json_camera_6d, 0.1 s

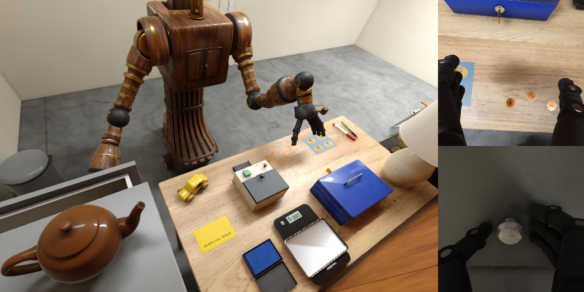R -414 361 759, 41 71 -57, 90 -25 35, 50, tips 0 -35 145, 23 33 146, 0 33 146, -23 33 146. L 378 -39 899, 18 94 30, -88 30 -38, 126, tips 0 76 145, 23 -74 147, 0 -74 147, -23 -74 147. Camera 916, 11 -66 -75
{"right": {"position": [-0.414, 0.361, 0.759], "rotation": [-0.105, 0.659, 0.745, 0.904, -0.249, 0.348], "gripper": 0.050, "thumb": [0.000, -0.035, 0.145], "index": [0.023, 0.033, 0.146], "middle": [0.000, 0.033, 0.146], "ring": [-0.023, 0.033, 0.146]}, "left": {"position": [0.378, -0.039, 0.899], "rotation": [0.447, 0.196, -0.873, -0.876, 0.296, -0.382], "gripper": 0.126, "thumb": [0.000, 0.076, 0.145], "index": [0.023, -0.074, 0.147], "middle": [0.000, -0.074, 0.147], "ring": [-0.023, -0.074, 0.147]}}

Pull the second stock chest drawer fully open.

{"right": {"position": [-0.414, 0.361, 0.759], "rotation": [-0.105, 0.659, 0.745, 0.905, -0.246, 0.346], "gripper": 0.051, "thumb": [0.000, -0.035, 0.145], "index": [0.023, 0.033, 0.147], "middle": [0.000, 0.033, 0.147], "ring": [-0.023, 0.033, 0.147]}, "left": {"position": [0.378, -0.038, 0.899], "rotation": [0.447, 0.196, -0.873, -0.876, 0.296, -0.382], "gripper": 0.126, "thumb": [0.000, 0.076, 0.145], "index": [0.023, -0.074, 0.147], "middle": [0.000, -0.074, 0.147], "ring": [-0.023, -0.074, 0.147]}}
